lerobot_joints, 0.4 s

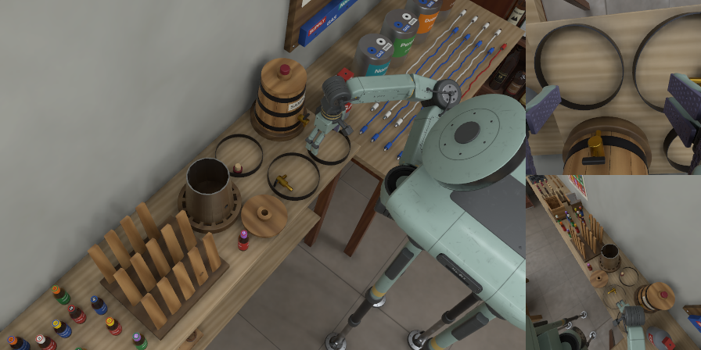R joints 73 108 -60 128 -58 102 -118, 540 -23 95, 0 -2 -100, 0 100 -2, 108. Torso joints 612. Base. Camera 47 841 1496, 33 -38 -86, -69 -72 6
{"j1.pos": 73.4, "j2.pos": 107.9, "j3.pos": -60.3, "j4.pos": 127.8, "j5.pos": -57.5, "j6.pos": 101.7, "j7.pos": -117.7, "grip.pos": 90, "t1.pos": 612.2, "forward.pos": 0.0, "left.pos": 0.0, "turn_left.pos": 0.0}

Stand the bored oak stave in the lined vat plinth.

{"j1.pos": 61.9, "j2.pos": 118.4, "j3.pos": -60.5, "j4.pos": 121.2, "j5.pos": -49.8, "j6.pos": 103.9, "j7.pos": -108.3, "grip.pos": 42, "t1.pos": 612.1, "forward.pos": 0.0, "left.pos": 0.0, "turn_left.pos": 0.0}
